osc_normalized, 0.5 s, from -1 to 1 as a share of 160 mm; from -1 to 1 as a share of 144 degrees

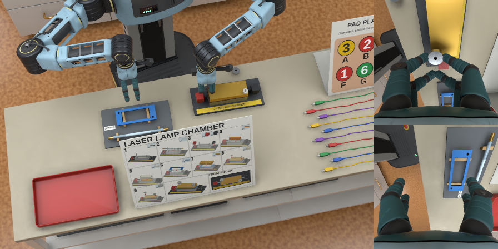R 348 -197 935, 1 0 -100, 98 -21 1, 112, tips 19 -66 131, 19 66 131, -19 66 131, -19 -66 131. L 440 50 891, -1 0 -100, 96 -28 -1, 21, tips 18 18 131, 19 -19 131, -19 -6 127, -19 5 127. Base. Camera 1239 -310 2625, -36 13 -92, 36 93 -1

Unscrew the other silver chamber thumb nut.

[0.000, 0.000, 0.000, 0.000, 0.000, 0.000, -1.00, 0.000, 0.000, 0.000, 0.000, 0.000, 0.000, 0.000, 0.000, 0.000, 0.000, 0.000, 0.000, 0.100, 0.057, 0.001, -0.001, -0.001, 0.427, 0.88, 0.000, 0.000, 0.000, 0.000, 0.000, 0.000, 0.000, 0.000, 0.000, 0.000, 0.000, 0.000, 0.000, 0.000, 0.000]
